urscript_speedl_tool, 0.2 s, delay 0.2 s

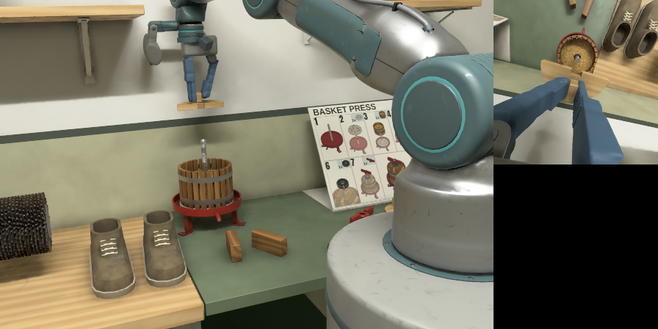R -134 143 1178, 0 100 0, -95 0 -30, 13. Base. Camera 470, -1 26 96, 100 4 0

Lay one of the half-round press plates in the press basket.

speedl(in_tool([-0.007, 0.001, 0.202, -0.03, 0.00, -0.08]), a=5)
rq_move(254)
set_base([0.000, 0.000, 0.00])
